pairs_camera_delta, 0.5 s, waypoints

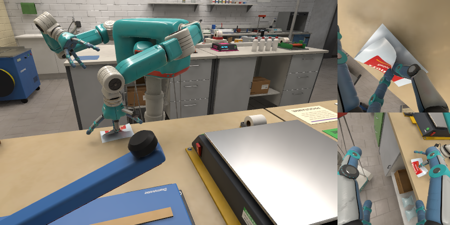R -363 -244 885, 75 65 10, -47 65 -60, 126, tips 0 -73 123, 72 0 123, 0 72 123, -72 0 123. L -200 64 765, -9 79 61, 39 59 -71, 0, tips 0 7 123, 96 0 108, 0 -7 123, -96 0 108. Camera 1297, 0 -90 -44

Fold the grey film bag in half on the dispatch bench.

R: position x=+0 y=+0 z=+0 rotation rx=-0.1 ry=+0.0 rz=+0.0 | L: position x=-1 y=-3 z=+6 rotation rx=+0.1 ry=+0.6 rz=+0.5 grip=-1 thumb thumb_x=+0 thumb_y=+0 thumb_z=+0 index index_x=+0 index_y=+0 index_z=+0 middle middle_x=+0 middle_y=+0 middle_z=+0 ring ring_x=+0 ring_y=+0 ring_z=+0
